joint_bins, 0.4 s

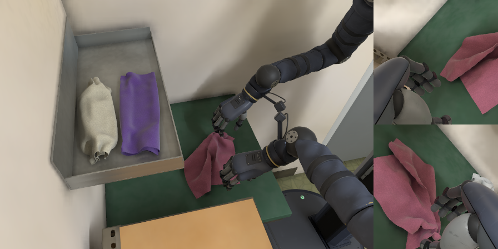R joints -19 23 -4 119 13 -55 7, 406 -255 68, 8 -3 -100, 99 15 7, 44, tips 15 17 124, 21 77 125, 4 76 125, -13 77 122, -28 79 110. L joints 60 14 -103 100 16 -71 87, 458 -61 101, 5 -1 -100, -95 30 -5, 46, tips 15 -16 124, 21 -77 126, 4 -78 126, -13 -78 122, -28 -80 110. Torso joints 916. Camera 713 286 818, -18 -62 -76, -96 28 -1

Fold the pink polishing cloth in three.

129 130 129 127 133 127 128 120 128 128 128 128 128 128 128 129 128 128 129 128 128 128 128 125 124 124 120 125 141 121 124 128 128 128 128 128 128 128 128 128 128 128 128 128 128 128 128
